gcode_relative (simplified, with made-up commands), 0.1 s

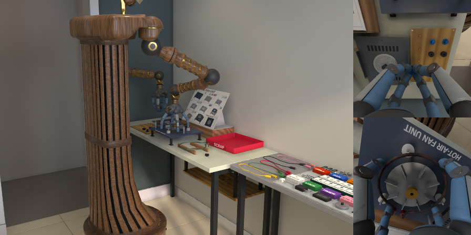R 457 7 93, 0 0 -100, 43 90 0, 183, tips 0 -101 180, 101 -1 180, 0 101 179, -101 -1 179. L 542 321 163, 0 0 -100, -78 -63 0, 10, tips 0 15 179, 14 0 179, 0 -15 179, -16 0 179. Base. Camera -1232 -2185 789, 60 77 -22, 79 -61 0

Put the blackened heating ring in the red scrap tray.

T1 G91 G1 X0.4 Y0.3 Z3.5 A0.0 B0.0 C0.0 S167.4
T2 G91 G1 X0.0 Y0.0 Z0.0 A0.0 B0.0 C0.0 S0.0
